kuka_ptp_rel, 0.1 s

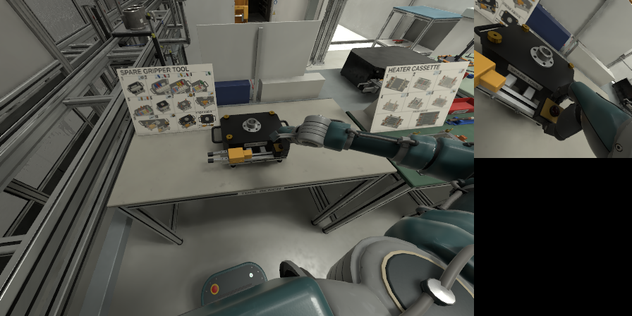R joints 78 84 -93 123 45 -56 65, 480 -320 937, 4 1 -100, 98 -18 4, 38, tips 16 20 124, 24 73 125, 7 73 125, -11 43 56, -22 42 51. Torso joints 708. Base. Head -17 52. Camera 123 -27 1422, 59 -18 -79, -29 -96 0

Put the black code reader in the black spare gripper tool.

PTP_REL {A1 -0.35, A2 -0.19, A3 -0.16, A4 -0.22, A5 -0.46, A6 0.31, A7 0.31}
GRIP(23.6)
SET_thumb({thumb_x 0.3, thumb_y 4.0, thumb_z -1.5})
SET_index({index_x -0.3, index_y -2.2, index_z -0.6})
SET_middle({middle_x -0.3, middle_y -1.7, middle_z -1.0})
